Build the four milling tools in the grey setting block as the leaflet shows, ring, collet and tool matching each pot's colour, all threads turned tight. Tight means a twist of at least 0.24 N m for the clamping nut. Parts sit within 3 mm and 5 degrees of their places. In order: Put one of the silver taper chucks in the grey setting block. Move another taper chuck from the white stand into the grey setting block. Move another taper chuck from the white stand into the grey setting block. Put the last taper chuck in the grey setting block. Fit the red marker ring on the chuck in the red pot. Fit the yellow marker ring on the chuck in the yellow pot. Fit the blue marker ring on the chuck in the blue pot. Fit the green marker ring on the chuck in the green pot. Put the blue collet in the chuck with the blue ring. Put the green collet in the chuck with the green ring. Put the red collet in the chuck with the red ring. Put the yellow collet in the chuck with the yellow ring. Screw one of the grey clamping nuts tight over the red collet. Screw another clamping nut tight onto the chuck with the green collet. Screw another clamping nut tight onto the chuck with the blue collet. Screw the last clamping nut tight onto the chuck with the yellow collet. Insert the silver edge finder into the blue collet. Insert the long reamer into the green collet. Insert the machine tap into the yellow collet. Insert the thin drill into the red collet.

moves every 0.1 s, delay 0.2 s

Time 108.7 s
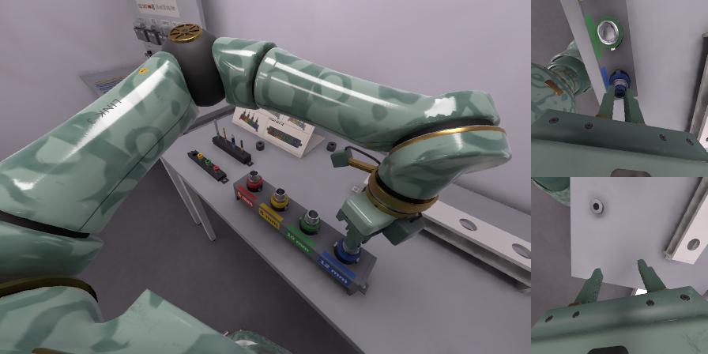C546 R613568242501600501528499596062e628539176 L540582286500600500593500538017e476519318 E523546

hold
L500502499500500500518
hold
hold
L499499500
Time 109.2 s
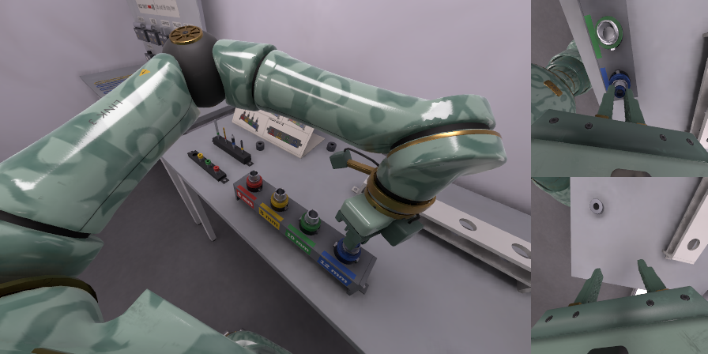C546 R613568242501600501528499596062e628539177 L541582286500600500593500538031e476520319 E523546

hold
hold
hold
L499490500
L497480502
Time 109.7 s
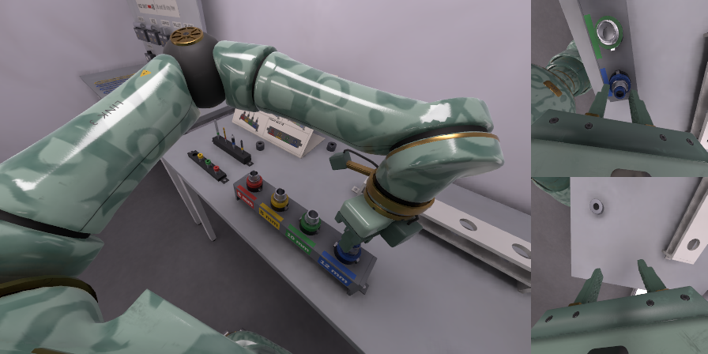C546 R613568242501600501528499596062e628539176 L540582286500600500593500538035e476520319 E523546

L486476512500499500500
L474479524500498500500e468490510
L465484532500498500500e457494513
L460491535500498501500e454497512
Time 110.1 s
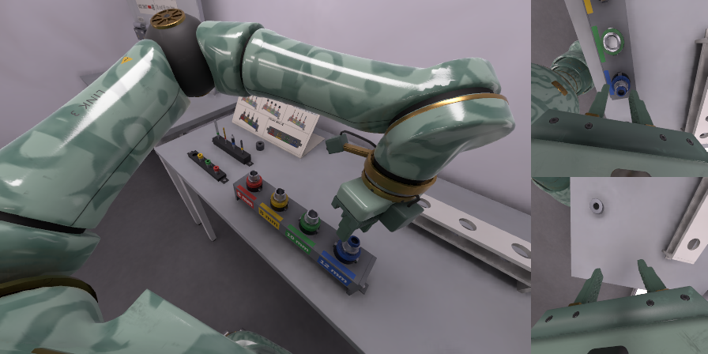C546 R613568242500600501528499596062e628539177 L536575289500600500592500539035e472516319 E523546

L458496538500497501500
L458499538
L457502538500498501500
L458503538500497501500
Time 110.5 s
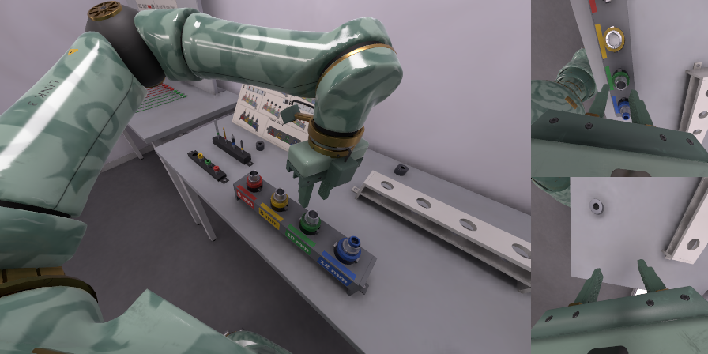C546 R613568242500600501528499596062e628539176 L520571304500600500591500542035e453515324 E523546

L458505538
L458506537501498500500
L457507537501497500500
L458508537501497501500
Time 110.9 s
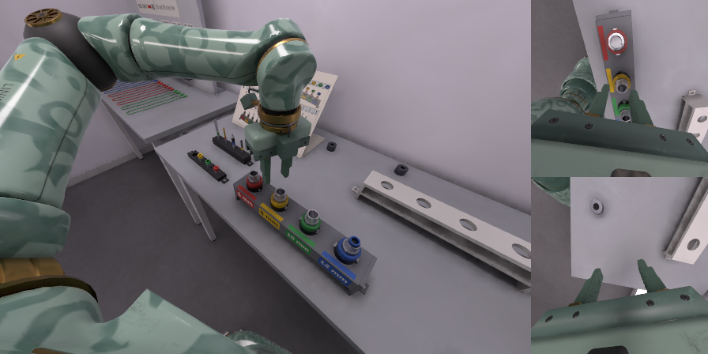C546 R613568242500600501528499596062e628539176 L502573320500600500590500545035e432516324 E523546

L459509537500497501500
L459510538
L459511538501498501500
L459513537501497501500
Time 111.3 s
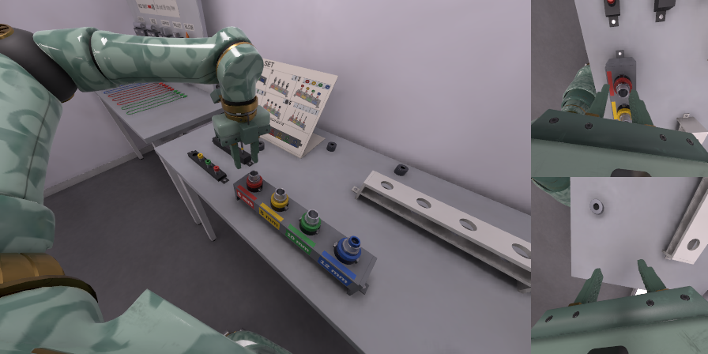C546 R613568242500600501528499596062e628539176 L487576334500600500588500548035e415520321 E523546

L459514536
L459516536500498501500
L460518536501497501500
L461521535501497500500
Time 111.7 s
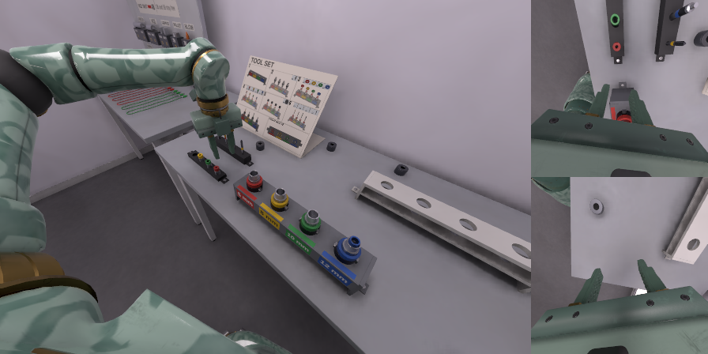C546 R613568242500600501528499596062e628539176 L468582351500600500586500551035e405524317 E523546

L465523531501498500500
L470525526501498501500
L480523518
L490518509
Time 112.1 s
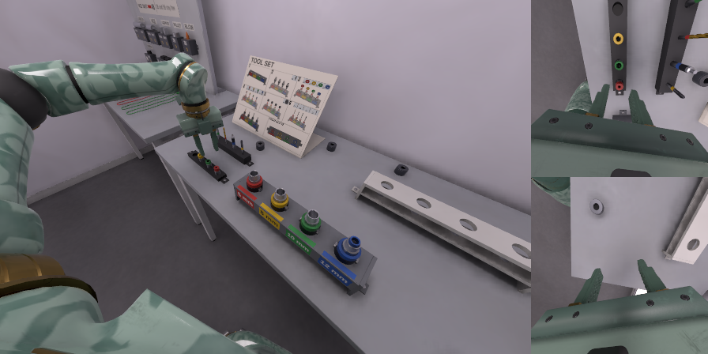C546 R613568242501600501528499596062e628539176 L452591365500600500584500554035e400529315 E523546

L496511503500499500500
hold
L499500500
hold
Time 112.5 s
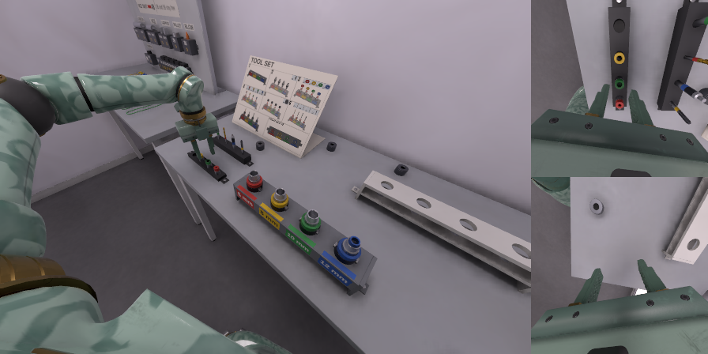C546 R613568242501600501528499596062e628539176 L448597369500600500584500555035e400532316 E523546

L500500500
L500506500
L500513500
L500516500
L500515500
L500510500501500500500
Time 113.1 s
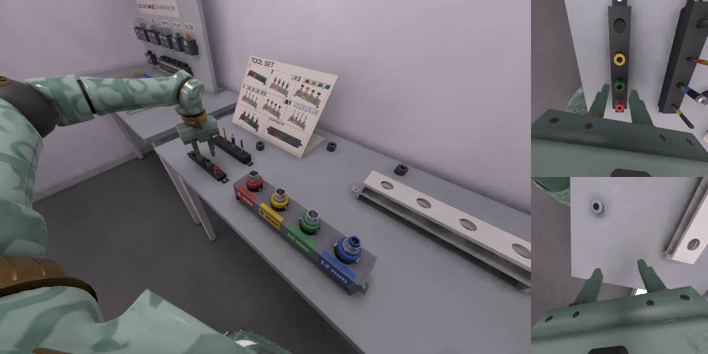C546 R613568242501600501528499596062e628539177 L448599369500600500583500555035e400533316 E523546

L500505499
hold
hold
L499500500500500500465
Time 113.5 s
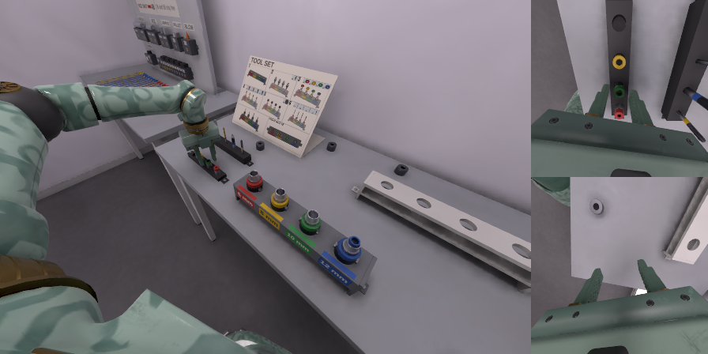C546 R613568242501600501528499596062e628539176 L448605369500600500583500555035e400535316 E523546

hold
hold
hold
hold
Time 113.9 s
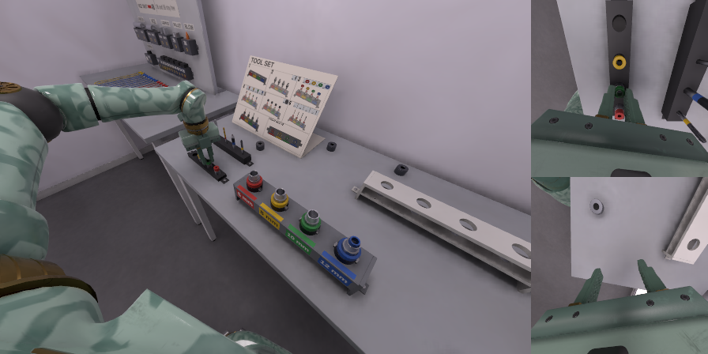C546 R613568242501600501528499596062e628539176 L448605369500600500583500555017e400535316 E523546

hold
L500490499
L501479499
L505467496500501500500
L510460491500502500500
L518460483500503500500
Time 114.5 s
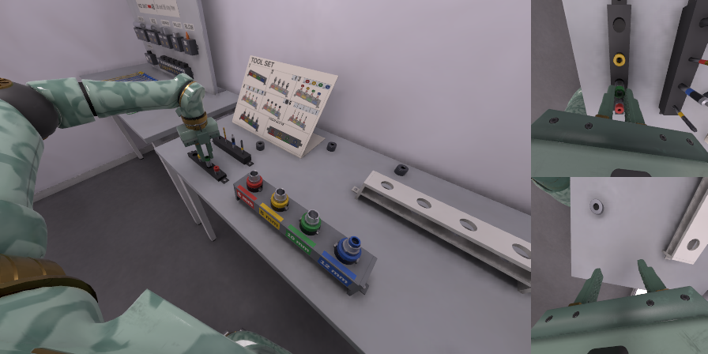C546 R613568242501600501528499596062e628539176 L448599369500600500583500555017e400534316 E523546

L526463476500503500500
L532468471499503501500
L535473469499503500500e512482503
L537477467
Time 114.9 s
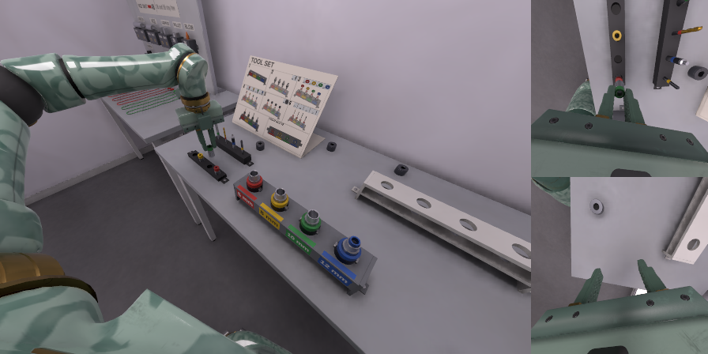C546 R613568242501600501528499596062e628539177 L457583361500600501585500552017e400527315 E523546

L538480466500502500500
L538483465500503500500
L539486465499503500500
L539488464499503500500
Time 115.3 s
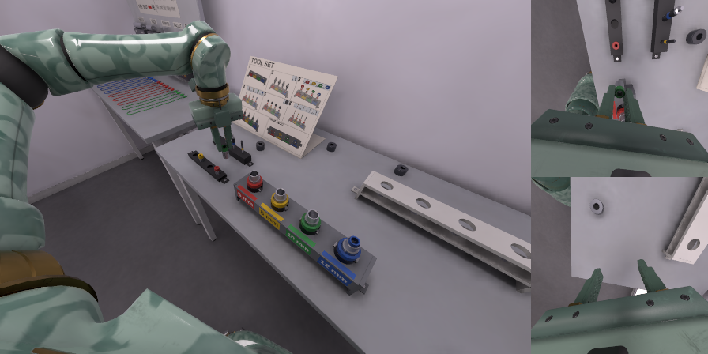C546 R613569243501600501528499596062e628539177 L473574347499600501587500549017e406521317 E523546

L540489464499503499500
L540491464500503499500
L540493464500503499500
L540494464
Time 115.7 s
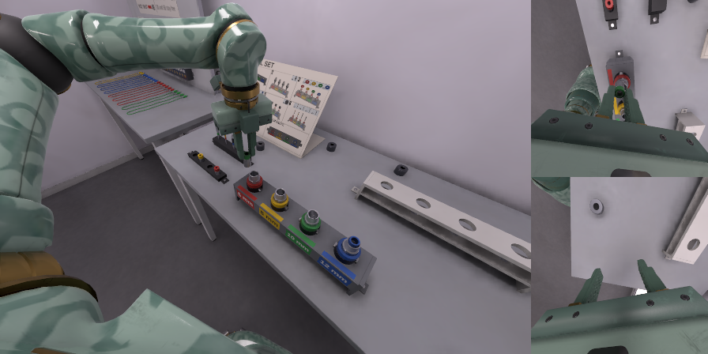C546 R613569243501600501528499596062e628539177 L487570334499600501589501546017e417516320 E523546

L540495464499502500500
L540497463499503500500
L540499463499503499500
L538501466500503499500
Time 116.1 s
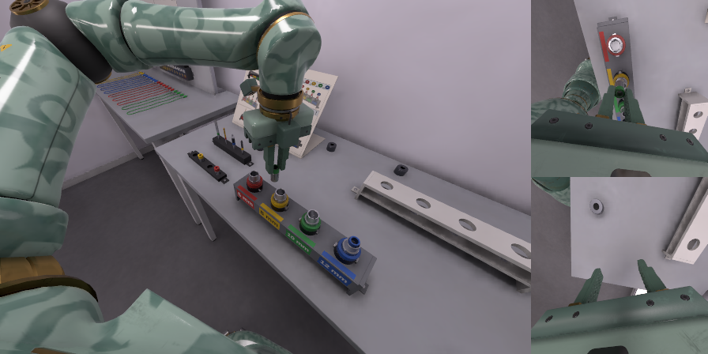C546 R613569243501600501528499596062e628539177 L506567317498600501591501542017e432513323 E523546

L533503470
L525506477500502499500
L516507486
L507505494
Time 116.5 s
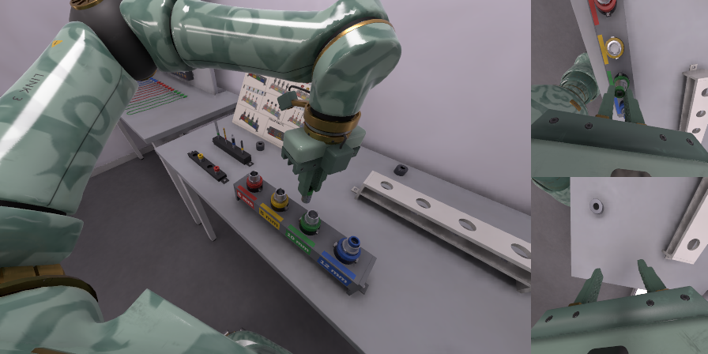C546 R613569243501600501528499596062e628539177 L520567305498600501592501539017e450512323 E523546

hold
hold
hold
L500506499499500500500
L500512499
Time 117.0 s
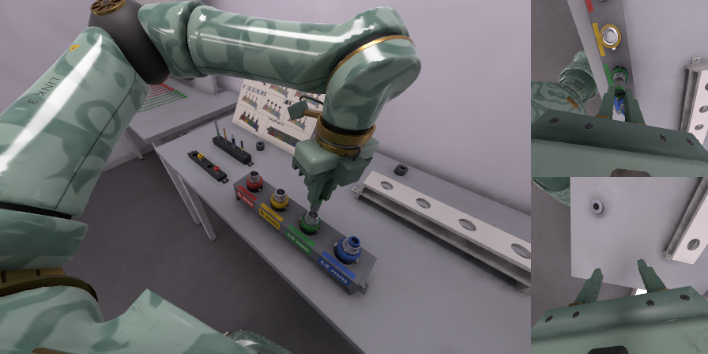C546 R613569243501600501528499596062e628539177 L524570302500600501593500538017e455513323 E523546

L500512499
L500509500
L499508499
L499508499
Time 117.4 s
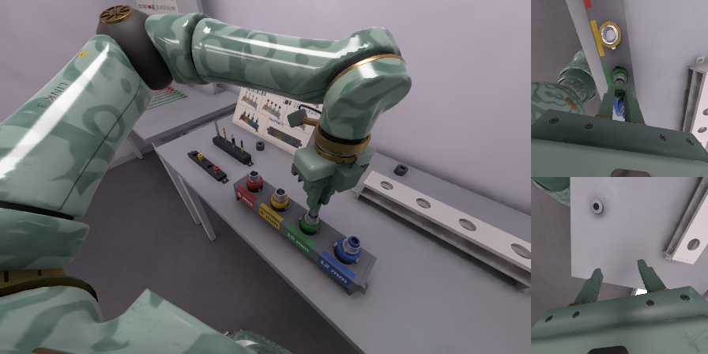C546 R613569243501600501528499596062e628539176 L524573301499600500593500538017e456516324 E523546

L499511500
L499514500
L500513499
L500510499
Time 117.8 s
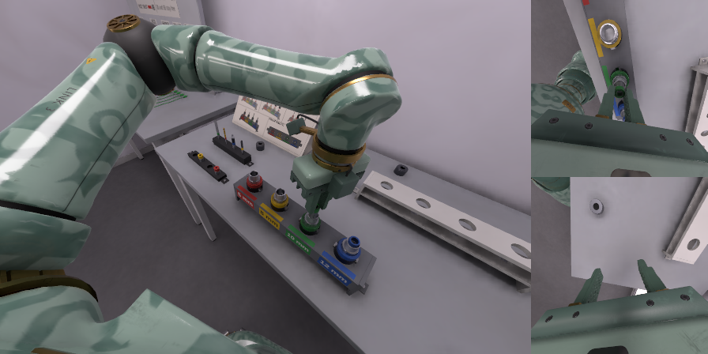C546 R613569243501600501528499596062e628539176 L524577301500600501593500538017e456518325 E523546

L499506500
L499503500
hold
hold
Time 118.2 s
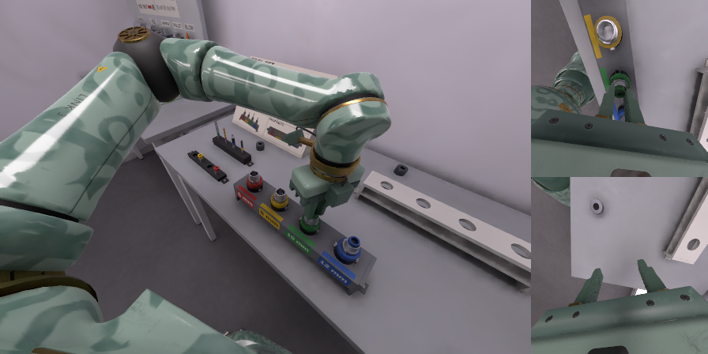C546 R613569243501600501528499596062e628539177 L524582301500600501593500538017e456521325 E523546

L499501500500500500518
hold
hold
L500500499
hold
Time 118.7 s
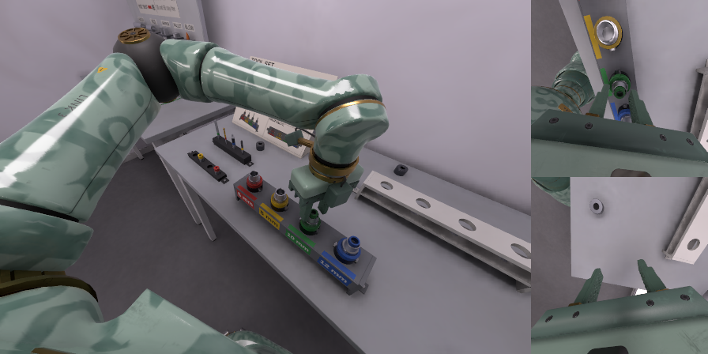C546 R613569243501600501528499596062e628539177 L524583301500600501593500538035e456521325 E523546

hold
hold
L499491500
L497481502
L489476510500499500500
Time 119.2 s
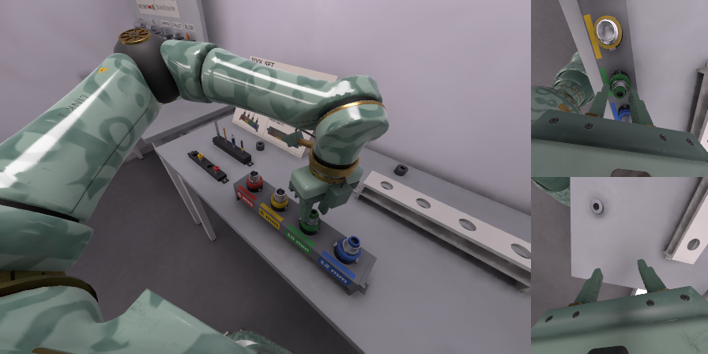C546 R613569243501600501528499596062e628539177 L524583301500600501593500538035e456521325 E523546

L478477520
L469484528500499500500
L464491532500499500500
L461497533500498501500
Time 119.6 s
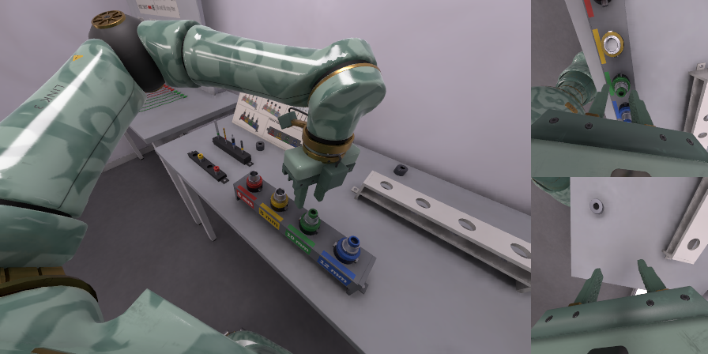C546 R613569243500600501528499596062e628539177 L519574306500600500592500538035e449516325 E523546

L461502533
L461505534500498501500
L462507534
L462509534500499500500
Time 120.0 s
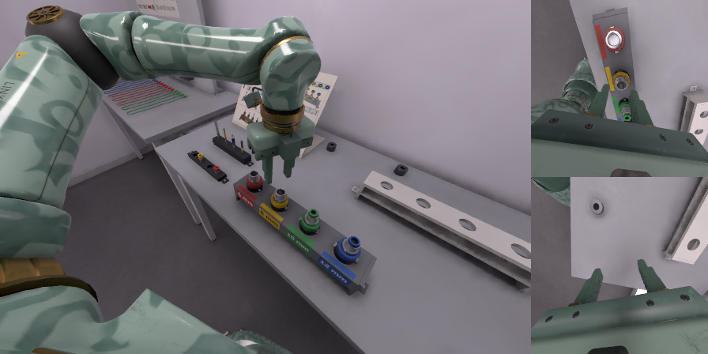C546 R613569243500600501528499596062e628539176 L506572318500600500592500540035e431516324 E523546

L462510533501498500500
L462512533
L463513533500499501500
L464516532500499501500
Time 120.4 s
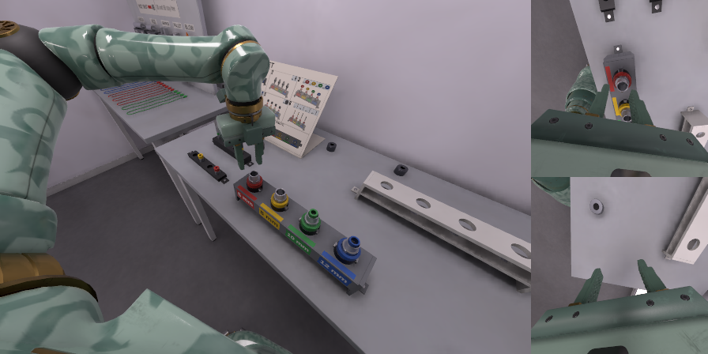C546 R613569243500600501528499596062e628539176 L489575332500600499591500542035e416519321 E523546

L464518532501498501500
L464520531
L466522530500499500500
L471526526500498500500
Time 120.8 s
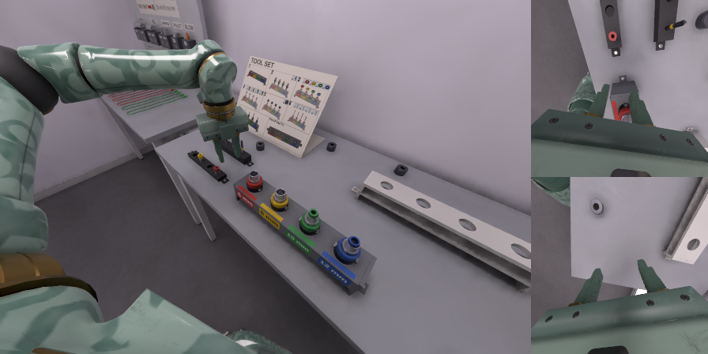C546 R613569243500600501528499596062e628539176 L472583348500600500590500544035e406524318 E523546

L477527520
L485524513501499501500
L492517506
L497509502
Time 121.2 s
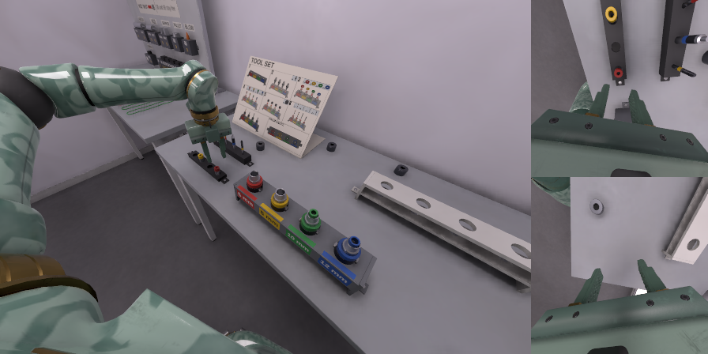C546 R613569243501600501528499596062e628539176 L459593359500600499589500546035e401530316 E523546

hold
hold
hold
hold
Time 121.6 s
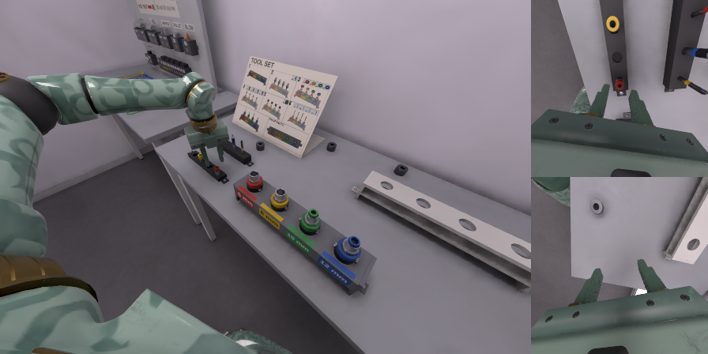C546 R613569243501600501528499596062e628539176 L457598361499600500589501546035e401532316 E523546

L501506500
L501513500
L500516500
L500515500
L500510499
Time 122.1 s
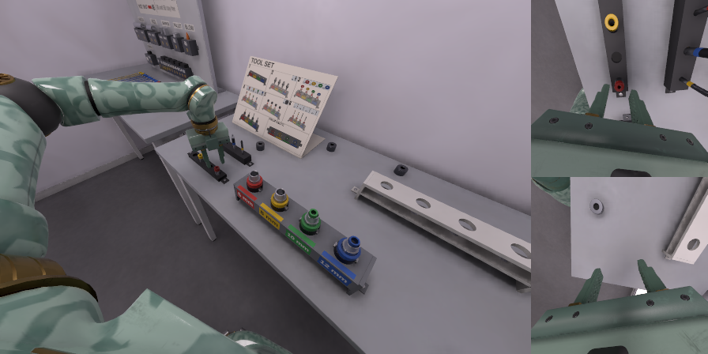C546 R613569243501600501528499596062e628539177 L457600361499600500589501546035e401533317 E523546

L500505499
hold
hold
L499499500500500499465
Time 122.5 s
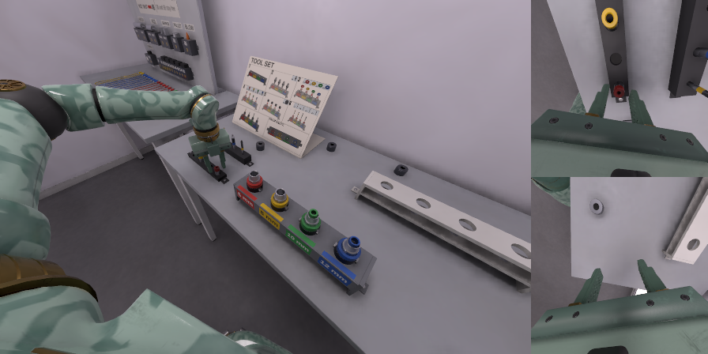C546 R613569243501600501528499596062e628539176 L457606361499600500589501546035e402535317 E523546

hold
hold
hold
hold
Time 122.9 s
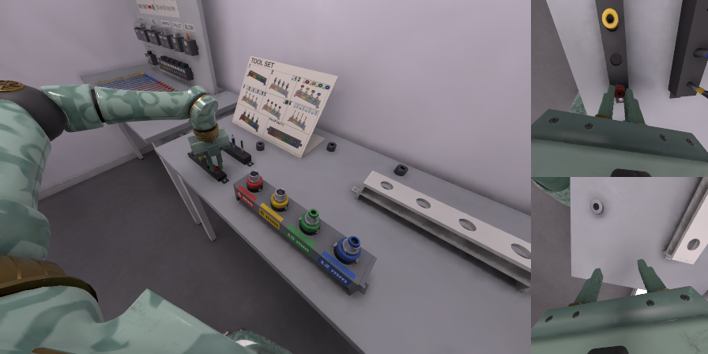C546 R613569243501600501528499596062e628539176 L457606361500600500589500546017e401535317 E523546

hold
L500491499
L502480498
L509470493
L516465486
L524464479
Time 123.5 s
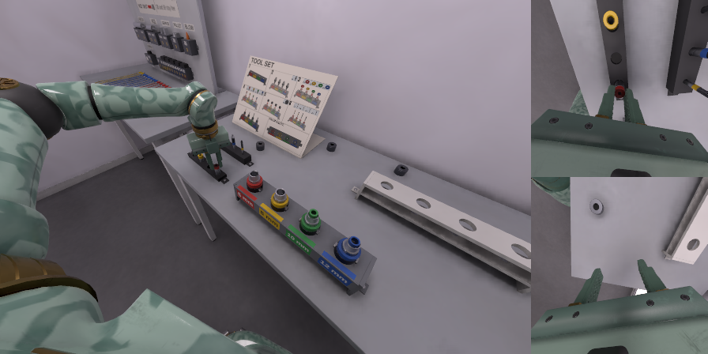C546 R613569243501600501528499596062e628539176 L458602360500600500589500546017e401533316 E523546

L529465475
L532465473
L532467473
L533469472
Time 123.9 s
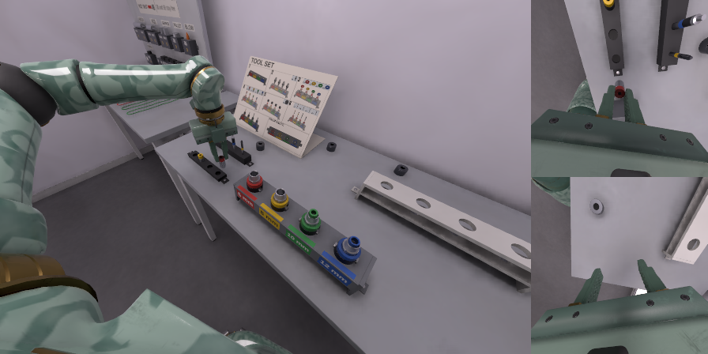C546 R613569243501600501528499596062e628539177 L467587353500600500589500546017e404527317 E523546

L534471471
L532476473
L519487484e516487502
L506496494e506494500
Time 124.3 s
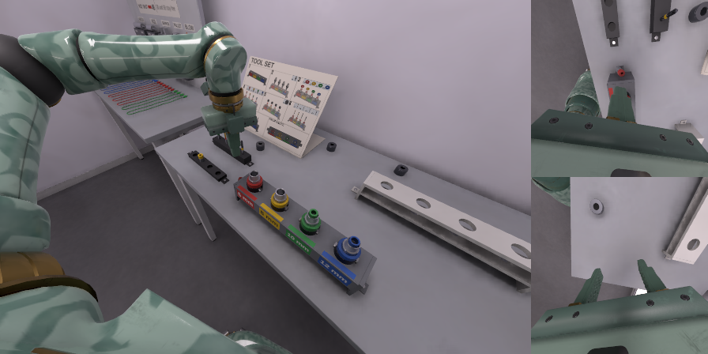C546 R613569243501600501528499596062e628539177 L479575342500600500589500546000e412520319 E523546

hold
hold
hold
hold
